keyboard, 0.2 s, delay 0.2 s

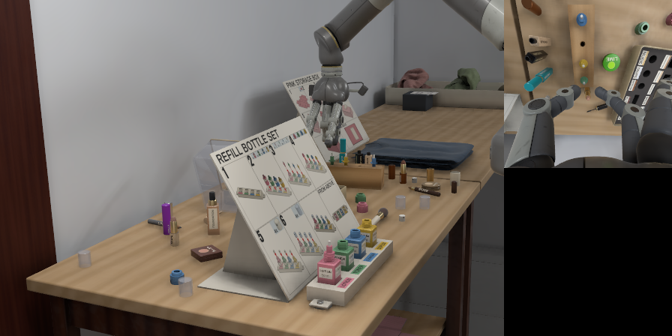R 211 406 1997, -2 100 -6, -40 -6 -91, 24, tips 0 -25 176, 30 122 159, 0 23 178, -30 124 157. Base. Camera 543, -1 24 97, 100 3 0

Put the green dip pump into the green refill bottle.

> f1
